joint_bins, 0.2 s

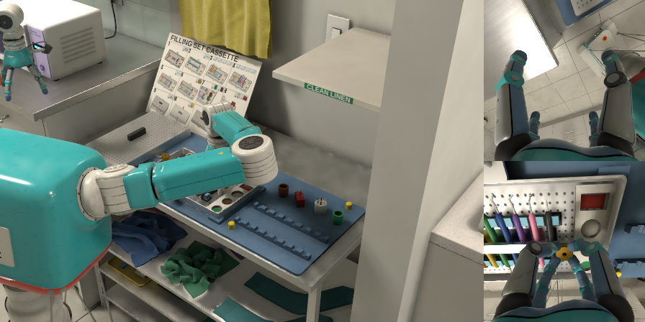R joints 84 89 -74 116 -81 82 22, 425 -370 812, 0 0 -100, -91 -40 0, 19, tips 0 -16 123, 16 0 123, 0 17 123, -16 0 123. L joints 100 69 -50 106 -65 114 -22, 410 249 1010, 0 0 -100, 0 -100 0, 126, tips 0 73 123, 73 0 123, 0 -73 123, -73 0 123. Torso joints 266. Base. Camera -861 -922 1789, 78 29 -55, 35 -94 0

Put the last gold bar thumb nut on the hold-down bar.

128 128 129 128 128 129 213 8 128 128 128 128 128 128 128 128 128 128 128 128 128 128 128 128 128 128 128 255 128 128 128 128 128 128 128 128 128 128 128 128 128 128 128 128
